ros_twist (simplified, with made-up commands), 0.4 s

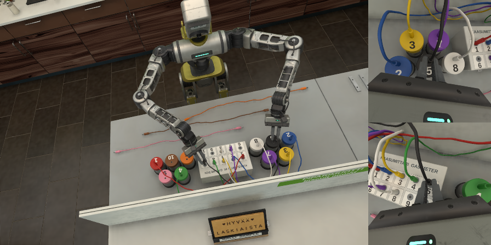R 650 -114 145, 55 28 -79, 46 -89 0, 12. L 602 270 142, 58 -18 -79, -29 -96 0, 12. Base. Camera 1112 -72 1351, -50 -7 -86, 14 98 -17

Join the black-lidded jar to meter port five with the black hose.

right_twist: {linear: {x: 0.000, y: 0.000, z: -0.013}, angular: {x: 0.00, y: 0.00, z: 0.00}}
right_gripper: {position: 0.000}
left_twist: {linear: {x: 0.000, y: 0.000, z: -0.010}, angular: {x: 0.00, y: 0.00, z: 0.00}}
left_gripper: {position: 0.000}
cmd_vel: {linear: {x: 0.000, y: 0.000}, angular: {z: 0.000}}
